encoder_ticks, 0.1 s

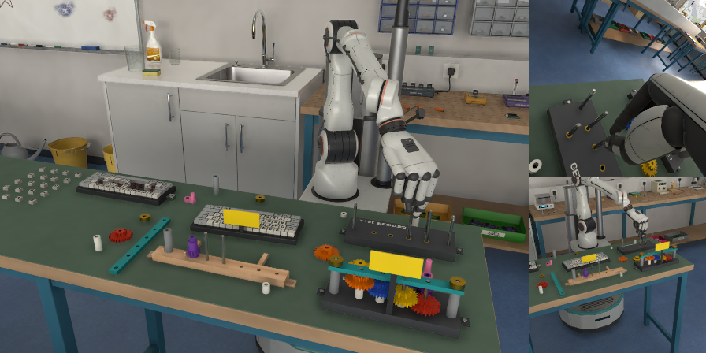R joints -26 -13 120 5 42 -36, 480 265 960, 2 2 -100, 76 65 2, 0, tips 23 55 177, 23 77 178, 9 64 89, -15 61 79, -31 59 72. Torso joints 362. Base. Camera 1560 249 1513, -86 -30 -41, -32 95 0
1757,1904,3418,2109,2523,1641,0,23,55,177,23,77,178,9,64,89,-15,61,79,-31,59,72,362,0,0,2048

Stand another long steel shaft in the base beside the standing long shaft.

1757,1903,3418,2107,2525,1642,0,26,69,172,25,63,173,9,64,89,-15,61,79,-30,59,73,361,0,0,2048
